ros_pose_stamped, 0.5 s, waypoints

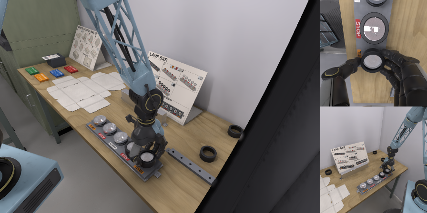R 388 -304 917, 2 -1 -100, 90 -43 2, 64, tips 0 -47 176, 30 27 178, 0 41 178, -30 30 178. Camera -55 -470 1487, 79 22 -58, 30 -95 4
pose: {position: {x: 0.3876, y: -0.3041, z: 0.9166}, orientation: {x: 0.846, y: 0.534, z: 0.008, w: 0.009}}
gripper: {position: 0.0642}
thumb: {thumb_x: 0.0000, thumb_y: -0.0467, thumb_z: 0.1756}
index: {index_x: 0.0303, index_y: 0.0273, index_z: 0.1777}
middle: {middle_x: 0.0000, middle_y: 0.0408, middle_z: 0.1779}
ring: {ring_x: -0.0303, ring_y: 0.0295, ring_z: 0.1780}

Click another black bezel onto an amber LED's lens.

pose: {position: {x: 0.3872, y: -0.3039, z: 0.8963}, orientation: {x: 0.845, y: 0.535, z: 0.005, w: 0.013}}
gripper: {position: 0.0494}
thumb: {thumb_x: 0.0000, thumb_y: -0.0220, thumb_z: 0.1707}
index: {index_x: 0.0303, index_y: 0.0148, index_z: 0.1740}
middle: {middle_x: 0.0000, middle_y: 0.0271, middle_z: 0.1758}
ring: {ring_x: -0.0303, ring_y: 0.0158, ring_z: 0.1741}
